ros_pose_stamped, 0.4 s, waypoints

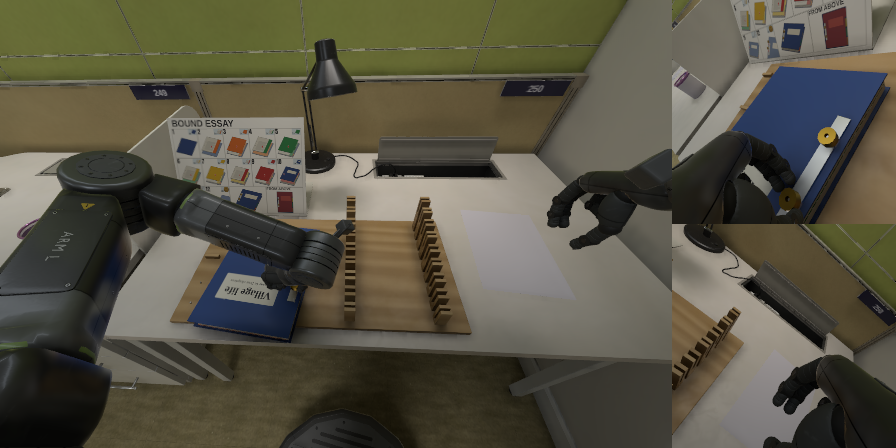R 466 -281 265, 0 0 -100, 99 17 0, 30, tips 15 25 124, 24 69 125, 7 69 126, -10 40 66, -21 39 59. L 393 189 62, 0 -1 -100, -40 -92 0, 24, tips 15 -28 124, 23 -67 125, 7 -67 125, -10 -40 66, -21 -39 59. Base. Head 13 40. Camera 130 18 561, 67 17 -72, 22 -98 -3
right_pose: {position: {x: 0.4665, y: -0.2806, z: 0.2648}, orientation: {x: -0.644, y: -0.765, z: 0.000, w: 0.002}}
right_gripper: {position: 0.0296}
right_thumb: {thumb_x: 0.0148, thumb_y: 0.0246, thumb_z: 0.1242}
right_index: {index_x: 0.0238, index_y: 0.0692, index_z: 0.1255}
right_middle: {middle_x: 0.0066, middle_y: 0.0692, middle_z: 0.1255}
right_ring: {ring_x: -0.0098, ring_y: 0.0404, ring_z: 0.0660}
right_little: {little_x: -0.0215, little_y: 0.0389, little_z: 0.0595}
left_pose: {position: {x: 0.3926, y: 0.1885, z: 0.0617}, orientation: {x: 0.979, y: -0.205, z: 0.003, w: 0.003}}
left_gripper: {position: 0.0238}
left_thumb: {thumb_x: 0.0150, thumb_y: -0.0282, thumb_z: 0.1238}
left_index: {index_x: 0.0233, index_y: -0.0669, index_z: 0.1250}
left_middle: {middle_x: 0.0065, middle_y: -0.0670, middle_z: 0.1248}
left_ring: {ring_x: -0.0102, ring_y: -0.0399, ring_z: 0.0659}
left_little: {little_x: -0.0214, little_y: -0.0388, little_z: 0.0593}
base: {forward: 0.0000, left: 0.0000, turn_left: 0.000}
head: {pan: 0.222, tilt: 0.694}

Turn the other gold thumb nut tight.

right_pose: {position: {x: 0.4662, y: -0.2810, z: 0.2644}, orientation: {x: -0.644, y: -0.765, z: 0.000, w: 0.002}}
right_gripper: {position: 0.0297}
right_thumb: {thumb_x: 0.0149, thumb_y: 0.0249, thumb_z: 0.1242}
right_index: {index_x: 0.0238, index_y: 0.0687, index_z: 0.1254}
right_middle: {middle_x: 0.0066, middle_y: 0.0684, middle_z: 0.1255}
right_ring: {ring_x: -0.0098, ring_y: 0.0404, ring_z: 0.0661}
right_little: {little_x: -0.0213, little_y: 0.0389, little_z: 0.0595}
left_pose: {position: {x: 0.3921, y: 0.1880, z: 0.0624}, orientation: {x: 0.998, y: -0.055, z: 0.001, w: -0.001}}
left_gripper: {position: 0.0199}
left_thumb: {thumb_x: 0.0148, thumb_y: -0.0301, thumb_z: 0.1239}
left_index: {index_x: 0.0236, index_y: -0.0654, index_z: 0.1250}
left_middle: {middle_x: 0.0055, middle_y: -0.0644, middle_z: 0.1249}
left_ring: {ring_x: -0.0102, ring_y: -0.0409, ring_z: 0.0661}
left_little: {little_x: -0.0214, little_y: -0.0388, little_z: 0.0600}
head: {pan: 0.224, tilt: 0.694}
